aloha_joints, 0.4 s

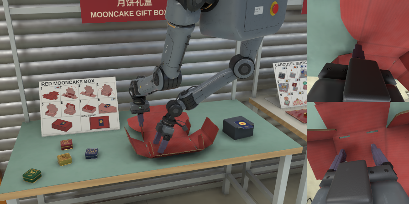R joints 6 -6 -49 53 -8 -40 -7, 323 116 19, 17 34 -93, 90 -44 0, 79. L joints 17 -5 -15 54 -8 -71 -4, 485 96 76, 0 -6 -100, -46 -89 5, 0. Torso joints 679. Base. Camera -644 973 775, 70 -60 -37, -65 -76 -1
[0.295, -0.088, -0.257, 0.938, -0.137, -1.231, -0.072, 0.00, 0.112, -0.102, -0.864, 0.922, -0.143, -0.692, -0.125, 0.85, 0.679, 0.000, 0.000, 0.000]

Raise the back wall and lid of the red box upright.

[0.020, -0.025, -0.213, 1.336, -0.194, -1.253, -0.077, 0.01, 0.121, -0.112, -0.865, 0.880, -0.140, -0.663, -0.131, 0.85, 0.678, 0.000, 0.000, 0.000]
